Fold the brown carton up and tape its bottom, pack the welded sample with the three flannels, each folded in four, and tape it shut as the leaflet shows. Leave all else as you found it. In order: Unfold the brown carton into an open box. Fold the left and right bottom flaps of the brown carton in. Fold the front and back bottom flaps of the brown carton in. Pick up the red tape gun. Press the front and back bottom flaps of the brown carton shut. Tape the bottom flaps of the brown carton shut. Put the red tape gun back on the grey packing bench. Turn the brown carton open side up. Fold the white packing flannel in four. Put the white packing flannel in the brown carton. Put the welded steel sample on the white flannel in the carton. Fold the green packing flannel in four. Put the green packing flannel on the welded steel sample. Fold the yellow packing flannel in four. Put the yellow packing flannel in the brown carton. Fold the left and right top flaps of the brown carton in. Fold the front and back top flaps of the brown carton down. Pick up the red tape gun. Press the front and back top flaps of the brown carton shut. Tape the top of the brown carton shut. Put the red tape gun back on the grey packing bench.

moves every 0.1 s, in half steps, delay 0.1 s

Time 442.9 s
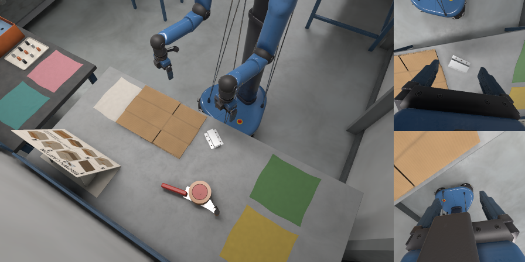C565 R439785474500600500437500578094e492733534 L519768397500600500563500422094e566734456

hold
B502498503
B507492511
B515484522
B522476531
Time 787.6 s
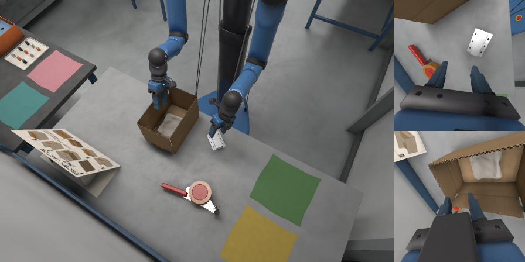C565 R442747396491588453550545574042e462735492 L508769369476596483585529544056e557736447

R424484509489504510500 L500540519515508491500
R424490512490504508500 L502542520515508491500
R427494516493504507500 L503544518515508491500
R427498519495504508500 L503544518515508491500
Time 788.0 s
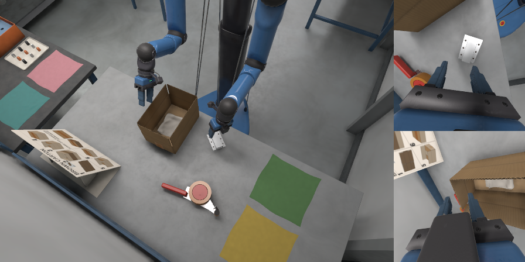C565 R425743398483583446549554568042e461735493 L508778374482598497589517542056e555736445

R430502522495502508500 L502542520515506491500
R429504527496502507500 L502542520515506491500
R428506528497502505500 L501542517514508492500
R428506528497500505500 L502542513511506493500
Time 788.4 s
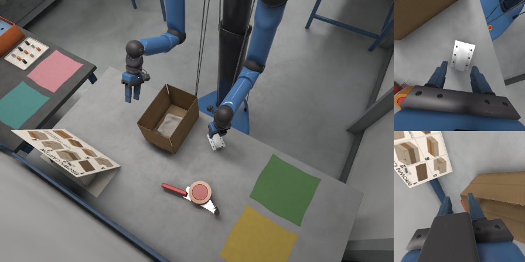C565 R409744403478580444547559565042e459735495 L509788378490599510592506538056e554736442

R431506528497500508500 L501542510508504495500
R439506526499502506500 L500540504
R449504522498502503500 L500534500
R461504518498500503500 L500524500
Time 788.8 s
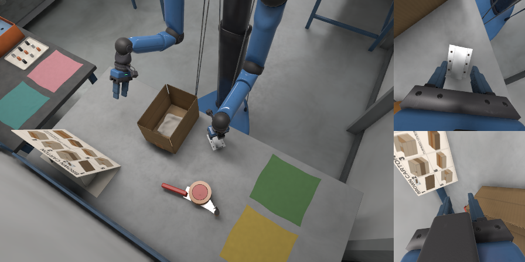C565 R393745409475577442545562564042e457735496 L509798380494598516594500535056e552736440

R472502511498500503500 L500516500
R485500505 L500508500500500500500
hold
hold
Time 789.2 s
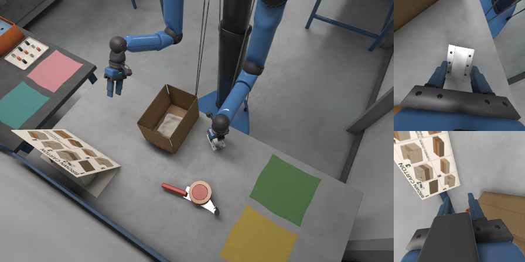C565 R387746412473576441544564563042e456735496 L508802380494598516594500535056e552735439

hold
hold
L502516501
L502534501
L500538500
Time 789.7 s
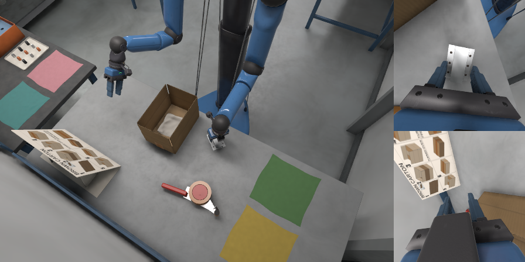C565 R387746412473576441544564563042e456735496 L508802380494598516594500535056e552735439

L500536500
L500522500
hold
hold
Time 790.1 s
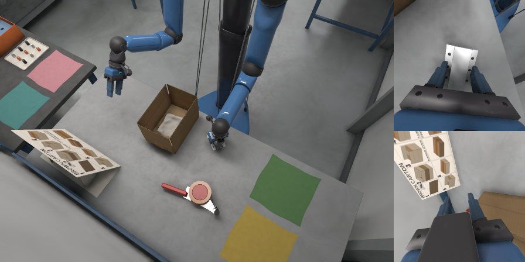C565 R387746412473576441544564563042e456735496 L509811380494598516594500535056e551735438

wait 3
L500500500500500500460
L500500500500500500460
L500500500500500500460
L500498500500500500460
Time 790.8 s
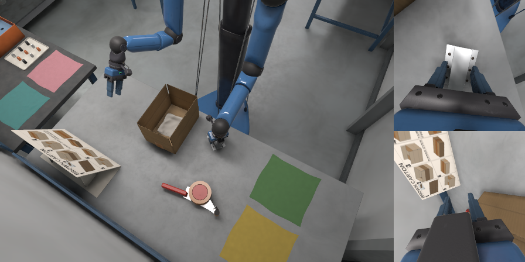C565 R387746412473576441544564563042e456735496 L509811380494598516594500535052e551735438

L500498500500500500463
hold
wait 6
L500488500500498500500
L500474500499496502500
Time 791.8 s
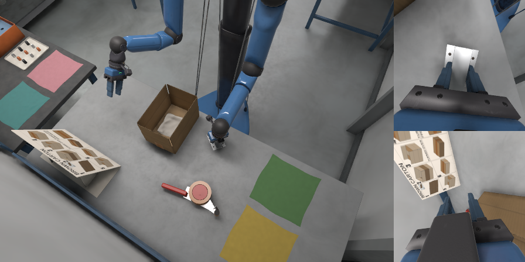C565 R387746412473576441544564563042e456735496 L509811380494598516594500535036e551735438

L498460499499496502500
L498446496499494502500
L496434495498492503500
L494428494498492503500
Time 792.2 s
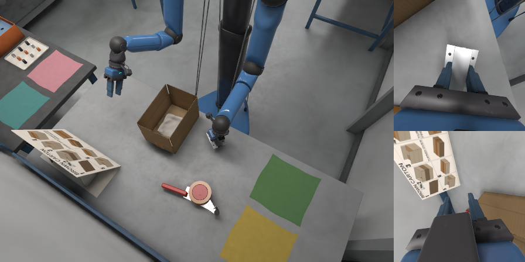C565 R387746412473576441544564563042e456735496 L508802380492599515592501538036e552736440

L490428494497488505500
L485428491494486506500
L480430487494484506500
L476430485496480507500
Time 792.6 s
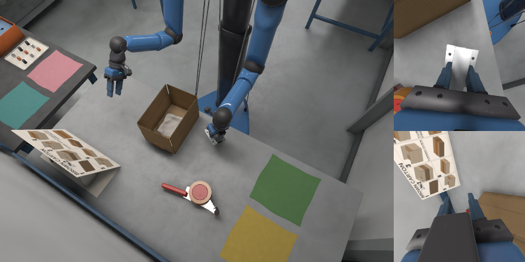C565 R387746412473576441544564563042e456735496 L506786378487599511588506546036e553736441

L475430484495480508500
L473430483492480509500
L473430486493480507500
L472430488493480507500
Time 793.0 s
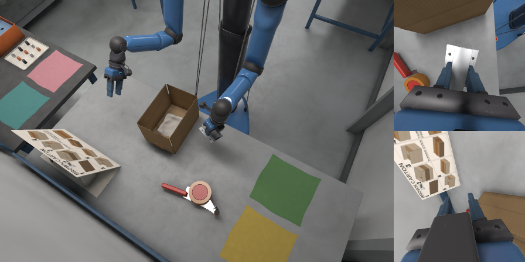C565 R387746412473576441544564563042e456735496 L500771374480598503580514559036e551735438

L469432490493480507500
L461436495495480508500
L450446504495480508500
L442456514493482507500
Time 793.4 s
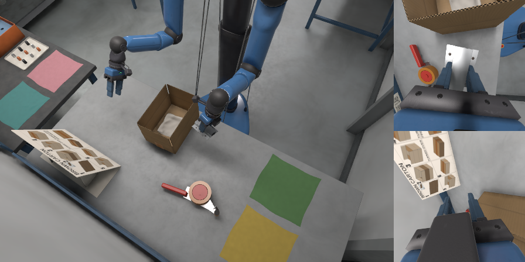C565 R387746412473576441544564563042e456735496 L493756372475597495568521570036e548734435

L439470523493484507500
L435480528496486507500
L433486532497488505500
L435490533497490505500
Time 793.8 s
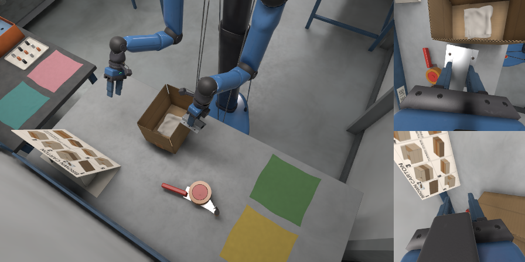C565 R387746412473576441544564563042e456735496 L479749377471595487557528577036e543734434

L435492533497490505500
L435492533497490505500
L435492533497490505500
L436492535497490505500
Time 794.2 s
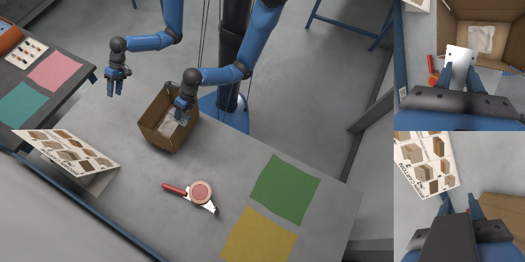C565 R387746412473576441544564563042e456735496 L464747384469594482550532581036e538733435

L436494535497490505500
L439502533498492503500
L452524529502494501500
L468548525507496497500
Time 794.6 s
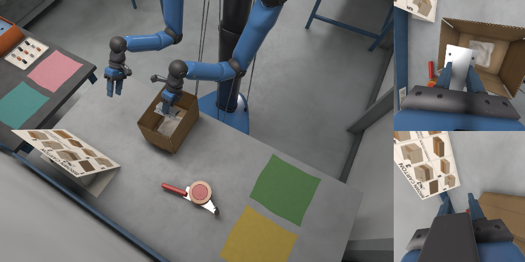C565 R387746412473576441544564563042e456735496 L450747391468592478543535583036e531731436

L488562519509500496500
L502568513512502496500
L508572510513502494500
L510574511513502494500
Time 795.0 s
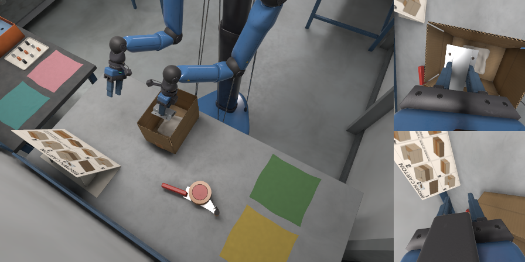C565 R387746412473576441544564563042e456735496 L446760396472595484543528586036e531731437

L509574512514504492500
L508570514515504491500
L507562511514502492500
L508554510511502493500
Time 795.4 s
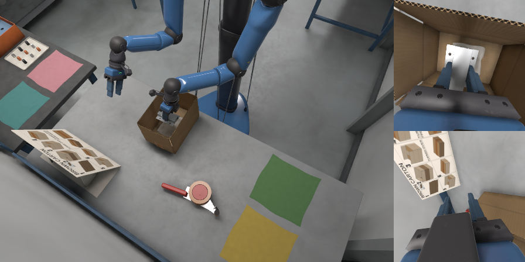C565 R387746412473576441544564563042e456735496 L448777398477597495546515587036e532731436

L506538509508502495500
L505526508507502497500
L502512504
hold
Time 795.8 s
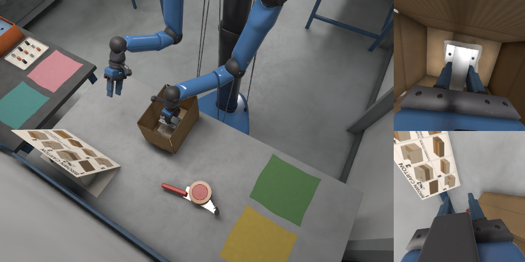C565 R387746412473576441544564563042e456735496 L449787400482598502548507588036e531731435

hold
L502510501
L502524501503500499500
L502536501505502496500
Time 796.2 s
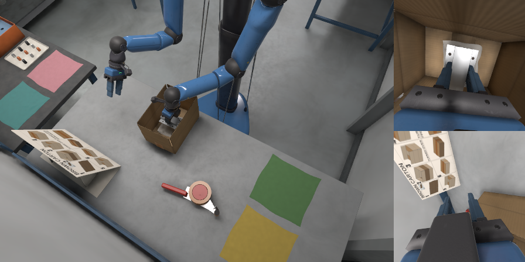C565 R387746412473576441544564563042e456735496 L449788400482598503548506587036e531731435

L503542499505502496500
L503546502506500499500
L503544502506500499500
L502536501
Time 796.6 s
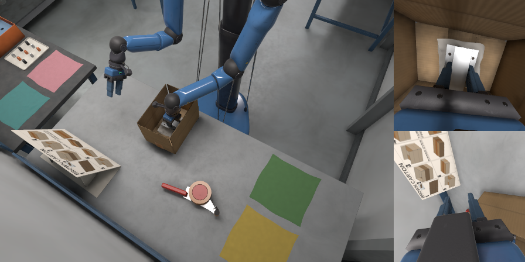C565 R387746412473576441544564563042e456735496 L449796400484599507549502587036e529730434

L502526501
L502512501500500500500
hold
L500498500
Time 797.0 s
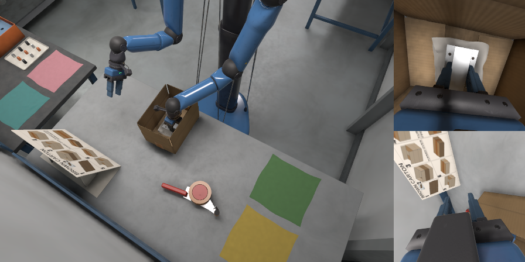C565 R387746412473576441544564563042e456735496 L450804401485598509549500587036e528730433

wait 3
L500500500
L500502500
L500502500
L500502500
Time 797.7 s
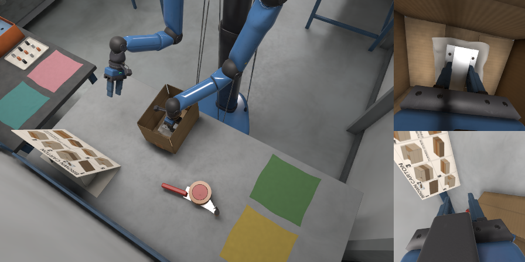C565 R387746412473576441544564563042e456735496 L450805401485598509549500587036e527729433

L502504501
L502504501
L502504501
L500504500
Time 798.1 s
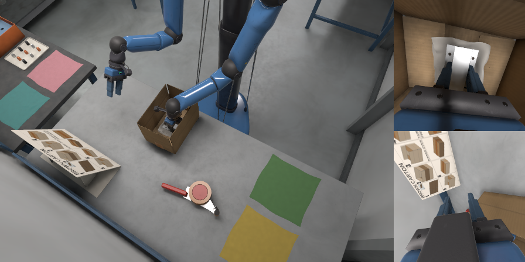C565 R387746412473576441544564563042e456735496 L450806401485598509549500587036e527729433

L500504500
L500504500
L500504500
L500502500
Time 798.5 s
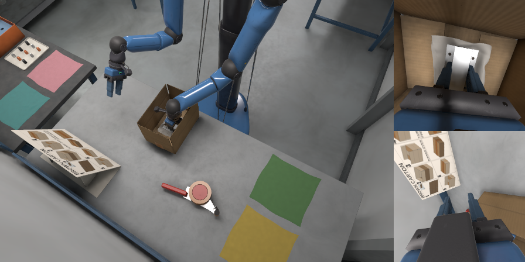C565 R387746412473576441544564563042e456735496 L450807401485598509549500587036e527729432

L500502500
hold
L499502502
hold
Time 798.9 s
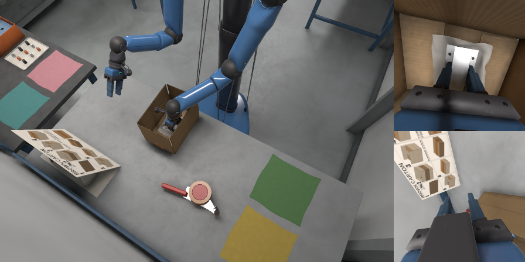C565 R387746412473576441544564563042e456735496 L450808400485598509549500587036e527729432

L502500501
hold
hold
L500502500500500500516
hold
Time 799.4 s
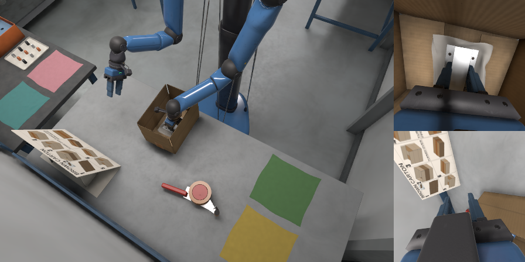C565 R387746412473576441544564563042e456735496 L450808401485598509549500587036e527729432

hold
hold
hold
hold
hold
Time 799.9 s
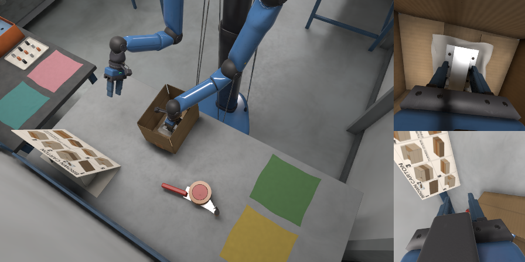C565 R387746412473576441544564563042e456735496 L450808401485598509549500587052e526729432

hold
L500488500
L500474500
L502460501
L500448500497500501500
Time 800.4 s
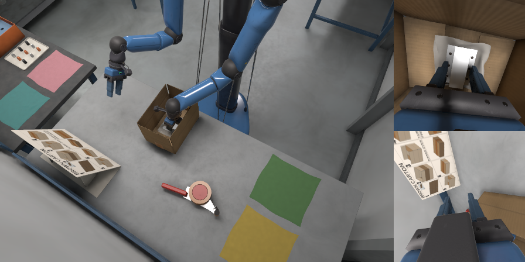C565 R387746412473576441544564563042e456735496 L449805401484598509549500587052e527729433

L498436499493500503500
L498430496492498505500
L497428493490498505500
L495426490486498508500
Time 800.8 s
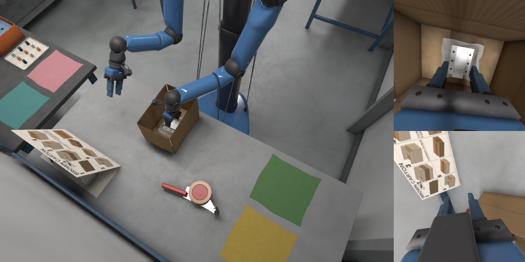C565 R387746412473576441544564563042e456735496 L449790400482598503548506588052e531731435

L493426489485496509500
L493426489486496508500
L493426489483496508500
L493426489483496508496
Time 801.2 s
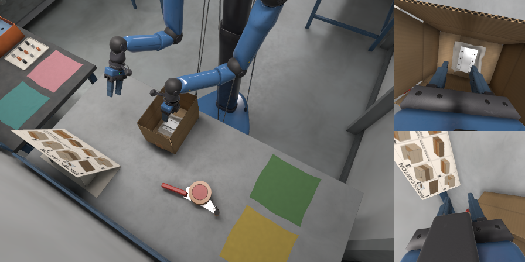C565 R387746412473576441544564563042e456735496 L448773397475596491545520587052e533732437

L495426490483498508500
L494426487482498510493
L500428481482496510500
L508434472483496508494
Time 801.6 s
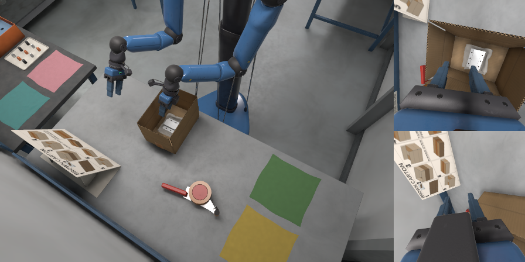C565 R387746412473576441544564563042e456735496 L447758395469593479542533585049e533732438

L525454459487498506500
L540472447490498505500
L546486444491500504500
L549492443491500504497
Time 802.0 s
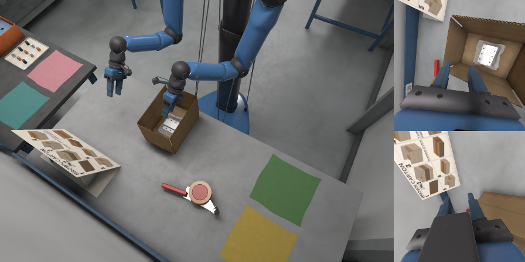C565 R387746412473576441544564563042e456735496 L453747385464588468538545581043e535733437

L551494444492500502500
L551494444492500502500
L548494445492498502500
L548496445492498502497
